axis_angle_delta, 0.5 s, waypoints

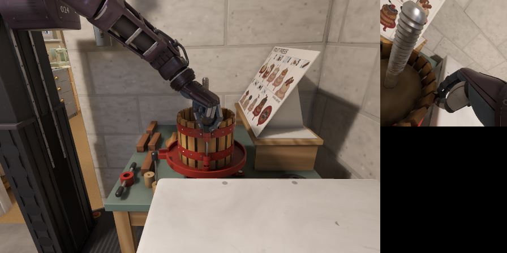R 539 -227 217, 2 1 -100, 97 -26 2, 10, tips 13 27 104, 21 48 105, 5 51 105, -8 36 47, -18 35 43. Base. Camera 523 -737 423, -5 92 -38, 100 4 -3

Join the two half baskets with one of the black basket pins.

position: -0.1 -0.1 -0.1; gripper: 2.0; thumb: 0.0 -0.6 0.0; index: 0.0 0.7 0.0; middle: 0.0 0.6 0.0; ring: 0.0 0.0 0.0; little: 0.1 0.0 0.1
base: 0.0 0.0 0.0
